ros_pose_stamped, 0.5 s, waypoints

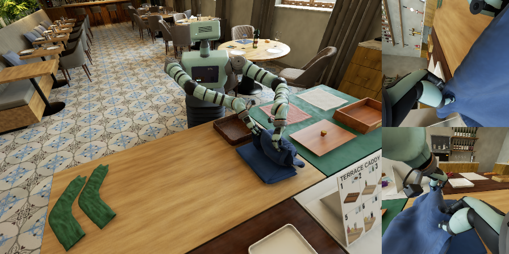R 527 302 143, 3 68 -73, 100 -8 -3, 2, tips 11 35 103, 18 49 107, 4 51 105. L 671 379 144, 35 41 -85, -75 66 1, 3, tips 15 -31 105, 18 -46 106, 8 -47 105. Base. Camera 1370 -6 853, -78 -8 -62, -5 100 -6
right_pose: {position: {x: 0.5271, y: 0.3024, z: 0.1434}, orientation: {x: -0.688, y: -0.628, z: -0.257, w: 0.257}}
right_gripper: {position: 0.0019}
right_thumb: {thumb_x: 0.0113, thumb_y: 0.0354, thumb_z: 0.1034}
right_index: {index_x: 0.0184, index_y: 0.0489, index_z: 0.1066}
right_middle: {middle_x: 0.0044, middle_y: 0.0509, middle_z: 0.1047}
left_pose: {position: {x: 0.6713, y: 0.3787, z: 0.1437}, orientation: {x: -0.397, y: 0.875, z: 0.118, w: 0.251}}
left_gripper: {position: 0.0031}
left_thumb: {thumb_x: 0.0152, thumb_y: -0.0309, thumb_z: 0.1047}
left_index: {index_x: 0.0185, index_y: -0.0461, index_z: 0.1059}
left_middle: {middle_x: 0.0080, middle_y: -0.0472, middle_z: 0.1050}
base: {forward: 0.0000, left: 0.0000, turn_left: 0.000}

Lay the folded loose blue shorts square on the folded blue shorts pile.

right_pose: {position: {x: 0.5574, y: 0.2420, z: 0.0970}, orientation: {x: -0.703, y: -0.621, z: -0.231, w: 0.257}}
right_gripper: {position: 0.0002}
right_thumb: {thumb_x: 0.0180, thumb_y: 0.0681, thumb_z: 0.0831}
right_index: {index_x: 0.0154, index_y: 0.0200, index_z: 0.0910}
right_middle: {middle_x: 0.0042, middle_y: 0.0395, middle_z: 0.0990}
left_pose: {position: {x: 0.7023, y: 0.3177, z: 0.0972}, orientation: {x: -0.400, y: 0.873, z: 0.129, w: 0.247}}
left_gripper: {position: 0.0000}
left_thumb: {thumb_x: 0.0179, thumb_y: -0.0678, thumb_z: 0.0822}
left_index: {index_x: 0.0150, index_y: -0.0193, index_z: 0.0905}
left_middle: {middle_x: 0.0046, middle_y: -0.0348, middle_z: 0.0982}
